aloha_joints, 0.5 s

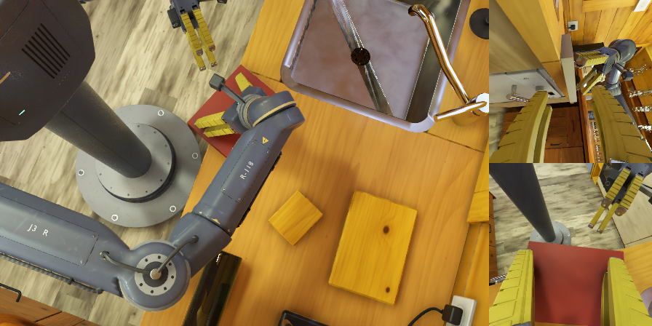R joints 82 -8 -101 86 -87 90 -115, 332 206 37, -58 5 -81, 8 100 0, 110. L joints -40 -11 45 132 -96 87 -20, 229 283 13, 84 -54 0, 0 0 100, 71. Camera 545 -32 1002, -9 16 -98, 81 58 2
[-0.702, -0.187, 0.790, 2.304, -1.669, 1.510, -0.349, 0.64, 1.435, -0.144, -1.770, 1.496, -1.525, 1.571, -2.005, 1.00]

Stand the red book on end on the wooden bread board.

[-0.701, -0.187, 0.790, 2.302, -1.668, 1.510, -0.349, 0.64, 1.449, -0.201, -1.819, 1.442, -1.518, 1.650, -2.207, 1.00]
